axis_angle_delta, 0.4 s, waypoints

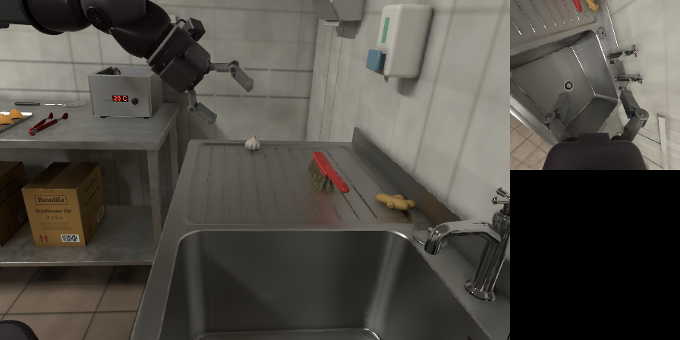R 437 -719 302, 62 -45 -65, 22 -69 69, 70. Camera 70 -1071 420, 71 58 -40, 65 -76 4

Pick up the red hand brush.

position: 14.1 -4.7 0.1; rotation: 0.32 -0.17 0.93 19.2
